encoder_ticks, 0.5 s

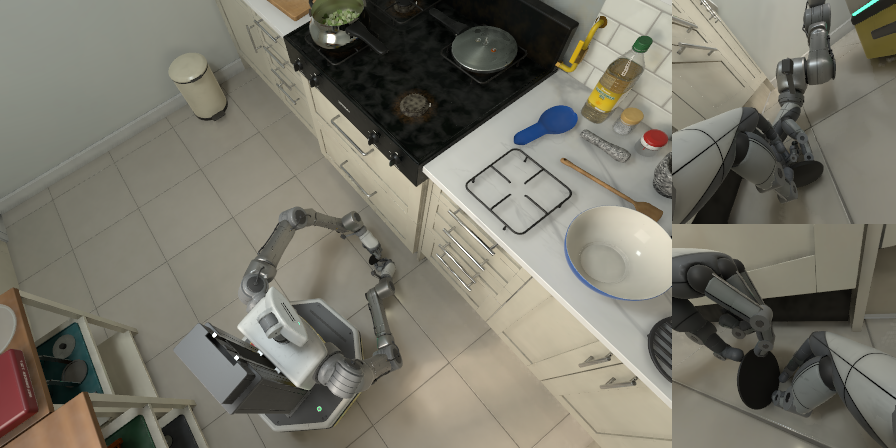R joints 24 13 -54 74 0 -28 95, 626 65 15, 6 71 -70, 99 -14 -6, 6, tips 16 35 134, 16 67 135, 6 47 80, -11 43 71. L joints 69 37 -119 62 12 45 48, 627 91 83, -3 -29 -96, 10 95 -29, 13, tips 16 -30 123, 18 -71 124, 7 -47 80, -11 -44 72. Torso joints 75. Base. Camera 99 -423 1975, 26 37 -89, 65 -75 -13
2317,2192,1433,2886,2053,1735,3129,6,16,35,134,16,67,135,6,47,80,-11,43,71,2832,2468,692,2750,2185,2561,2600,13,16,-30,123,18,-71,124,7,-47,80,-11,-44,72,75,0,0,2048

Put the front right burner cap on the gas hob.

2317,2191,1432,2884,2054,1736,3129,7,16,35,134,15,69,136,6,47,81,-11,44,71,2823,2452,689,2724,2185,2578,2595,13,16,-30,122,18,-72,124,6,-47,80,-11,-44,71,75,0,0,2048
